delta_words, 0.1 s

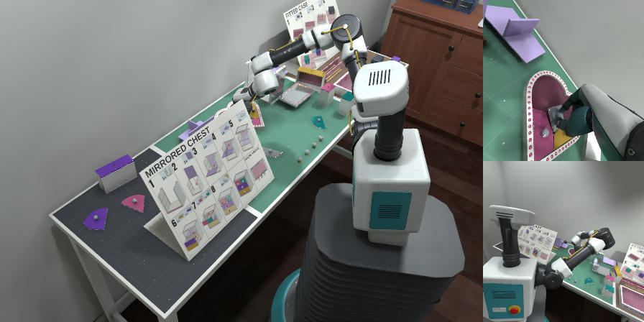R 36 959 1249, 13 97 20, -85 0 52, 2, tips 17 35 124, 16 60 126, 7 44 66, -10 42 58, -22 41 53. Base. Camera 997, 2 70 71, 100 -3 0

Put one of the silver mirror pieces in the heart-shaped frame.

R right 1 down 5 close 2t500506498i501493498m500500500r500500500l500500500 B500500500
